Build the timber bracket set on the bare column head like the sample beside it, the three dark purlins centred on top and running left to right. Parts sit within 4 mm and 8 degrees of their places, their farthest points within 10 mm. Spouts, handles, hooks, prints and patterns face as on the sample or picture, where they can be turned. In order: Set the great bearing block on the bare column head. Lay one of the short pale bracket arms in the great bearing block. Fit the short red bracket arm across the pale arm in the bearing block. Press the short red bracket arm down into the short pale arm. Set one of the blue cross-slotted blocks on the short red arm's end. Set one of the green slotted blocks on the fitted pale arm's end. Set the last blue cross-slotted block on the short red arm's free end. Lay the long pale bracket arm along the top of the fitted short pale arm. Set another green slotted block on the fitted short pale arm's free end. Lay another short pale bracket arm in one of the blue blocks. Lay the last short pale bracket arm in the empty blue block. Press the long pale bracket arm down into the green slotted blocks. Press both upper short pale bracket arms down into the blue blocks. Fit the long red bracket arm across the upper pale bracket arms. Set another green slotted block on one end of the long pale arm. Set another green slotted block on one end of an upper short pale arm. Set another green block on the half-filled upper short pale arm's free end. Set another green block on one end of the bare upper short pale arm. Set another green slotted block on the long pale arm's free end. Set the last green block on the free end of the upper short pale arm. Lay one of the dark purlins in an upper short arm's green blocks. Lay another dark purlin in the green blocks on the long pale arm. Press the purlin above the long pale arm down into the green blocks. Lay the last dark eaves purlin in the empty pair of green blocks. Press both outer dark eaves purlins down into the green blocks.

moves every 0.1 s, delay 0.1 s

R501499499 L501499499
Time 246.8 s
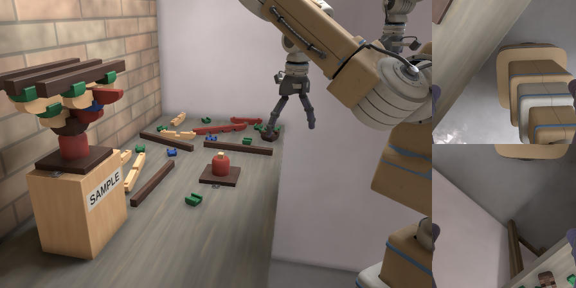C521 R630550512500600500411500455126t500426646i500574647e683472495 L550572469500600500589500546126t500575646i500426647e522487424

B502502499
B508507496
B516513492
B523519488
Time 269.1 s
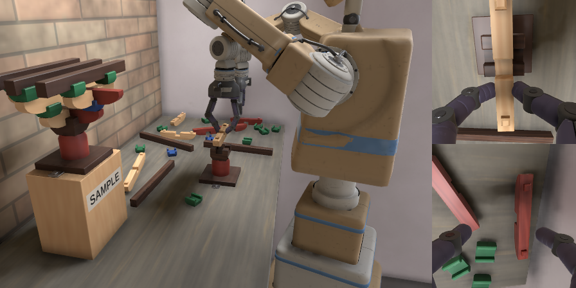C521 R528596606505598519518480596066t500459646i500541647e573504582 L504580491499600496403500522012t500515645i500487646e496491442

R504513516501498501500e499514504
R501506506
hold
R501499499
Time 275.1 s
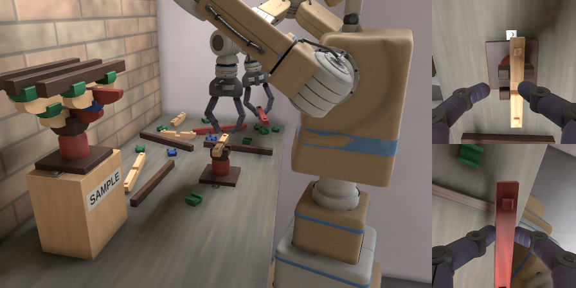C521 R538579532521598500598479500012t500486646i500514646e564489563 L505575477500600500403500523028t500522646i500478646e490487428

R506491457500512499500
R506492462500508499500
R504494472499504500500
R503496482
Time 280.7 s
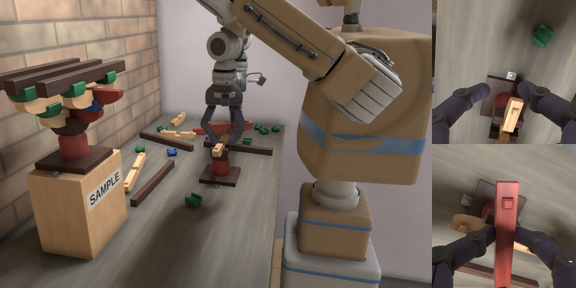C521 R512574486497599487512487402012t500486645i500514646e531493546 L503575455500600500400500496028t500522646i500478646e502487404

R494501496501518501500
R494503495500516500500
R494505495500513500500e499499490
R496505497501509501500e501496491
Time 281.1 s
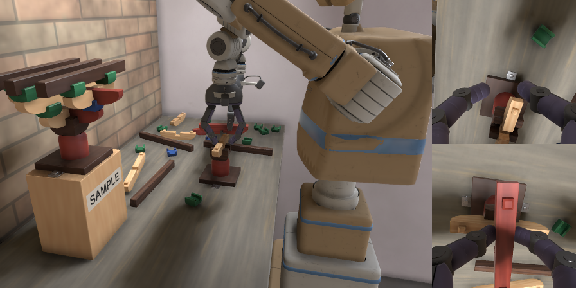C521 R509575485494599489486488402012t500486645i500514646e529494542 L503575455500600500400500496028t500522646i500478646e502487404

R499504498e501497494
R500502499500501500500e500499498
hold
hold
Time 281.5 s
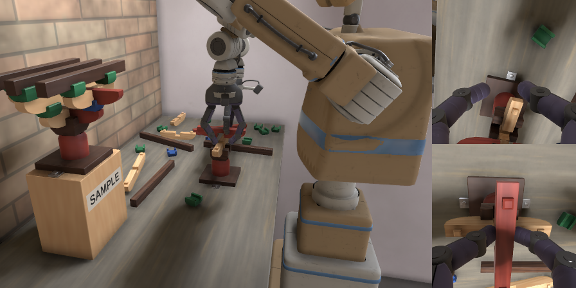C521 R507577484493599491478489403012t500486645i500514646e530492539 L503575455500600500400500496028t500522646i500478646e502487404

hold
R502504500499501500500
R502509501
R502511501499501500500
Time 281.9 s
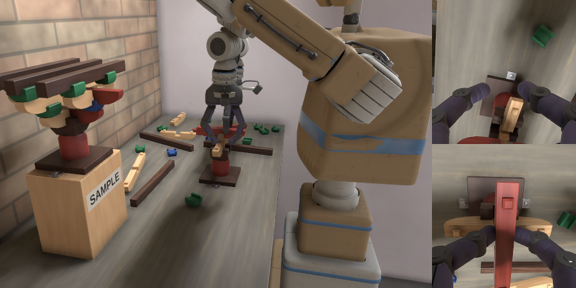C521 R507578484493599490477489403012t500486645i500514646e529493540 L503575455500600500400500496028t500522646i500478646e502487404

R502511500
R501509500
R501506500
hold
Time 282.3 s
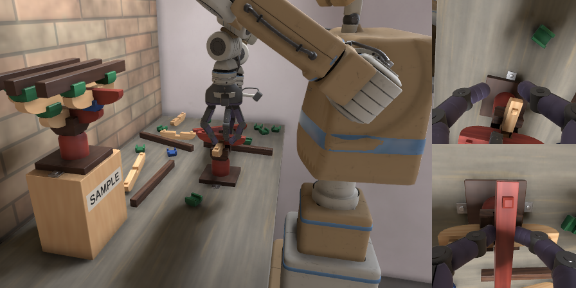C521 R508583484493599489476488404012t500486645i500515646e528496540 L503575455500600500400500496028t500522646i500478646e502487404

hold
hold
Rt500515493i500479491 Lt500496500i500504500
Rt500499500i500499500
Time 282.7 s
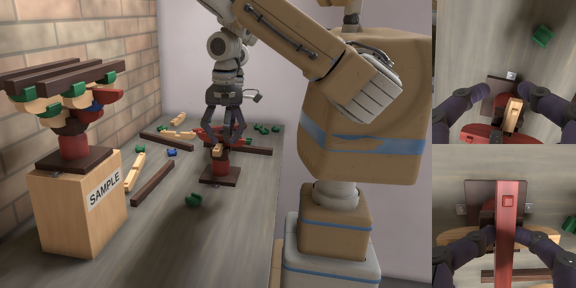C521 R508584484493599489476488404012t500486645i500515646e527497540 L503575455500600500400500496027t500522646i500478646e502487404

R500499500t500498500i500502500 Lt500495500i500504500
Rt500496500i500503500 Lt500496500i500504500
Rt500489500i500509500 Lt500496500i500504500
R501498501t500476500i500523499 Lt500496500i500504500
